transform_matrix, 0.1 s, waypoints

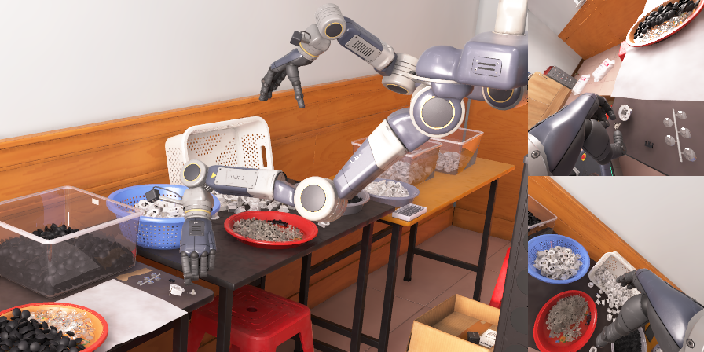R 577 25 364, 0 0 -100, 100 0 0, 96, tips 15 -12 123, 21 106 124, 4 106 125, -13 107 122, -28 104 102. L 502 447 20, -2 1 -100, 66 -76 -2, 12, tips 17 -28 106, 18 -66 108, 6 -44 74, -10 -40 67, -21 -39 60. Camera -501 1616 717, 55 -79 -28, -81 -59 7
right matrix: 0.000 1.000 -0.002 0.577 1.000 0.000 -0.002 0.025 -0.002 -0.002 -1.000 0.364; gripper: 0.096; thumb: 0.015 -0.012 0.123; index: 0.021 0.106 0.124; middle: 0.004 0.106 0.125; ring: -0.013 0.107 0.122; little: -0.028 0.104 0.102
left matrix: 0.755 0.655 -0.021 0.502 0.656 -0.755 0.014 0.447 -0.006 -0.024 -1.000 0.020; gripper: 0.012; thumb: 0.017 -0.028 0.106; index: 0.018 -0.066 0.108; middle: 0.006 -0.044 0.074; ring: -0.010 -0.040 0.067; little: -0.021 -0.039 0.060

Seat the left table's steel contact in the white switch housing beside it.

right matrix: 0.000 1.000 -0.001 0.577 1.000 0.000 -0.001 0.025 -0.001 -0.001 -1.000 0.365
left matrix: 0.755 0.655 -0.020 0.501 0.655 -0.755 0.014 0.447 -0.006 -0.024 -1.000 0.019; thumb: 0.017 -0.028 0.107; index: 0.017 -0.066 0.108; middle: 0.007 -0.044 0.073; little: -0.021 -0.039 0.059
